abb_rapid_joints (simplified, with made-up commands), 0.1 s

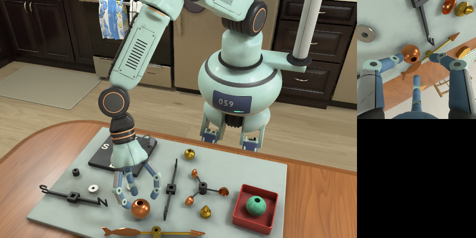R joints 22 48 85 49 38 -106, 595 -136 85, 33 32 -89, 63 63 46, 62, tips 0 -39 146, 34 20 147, -34 20 147. Torso joints 275. Base. Camera 1069 143 720, -76 -27 -59, -33 94 -1
MoveAbsJ [21.8,48.3,84.9,49.2,38.1,-105.7], v10, fine, tool0;
g_MoveTo 62.1;
Set_thumb [0.0,-38.6,146.1];
Set_index [33.8,20.0,146.6];
Set_middle [-33.7,20.0,146.6];
Set_torso [274.8];
Set_base [0.0,0.0,0.0];

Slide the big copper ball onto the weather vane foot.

MoveAbsJ [21.6,51.2,84.3,51.6,36.4,-108.5], v200, fine, tool0;
g_MoveTo 62.2;
Set_thumb [0.0,-38.2,146.1];
Set_index [33.6,20.0,146.6];
Set_middle [-34.0,20.1,146.6];
Set_base [-0.1,0.0,0.0];
